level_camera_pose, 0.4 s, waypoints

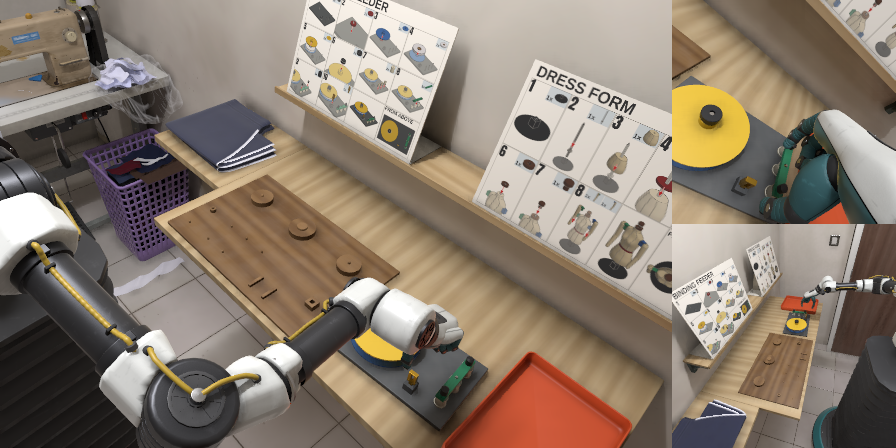R 211 777 564, 4 100 4, 70 -6 72, 42, tips 15 8 124, 15 86 125, 7 44 74, -10 41 65, -21 39 60. Base. Camera 919, 5 66 75, 100 -8 0
R553694391504600504570494572042t500500500i500500500m500500500r500500500l500500500 B500500500

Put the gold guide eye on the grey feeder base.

R553692391504600504570494572043t500499500i500501500r500499501
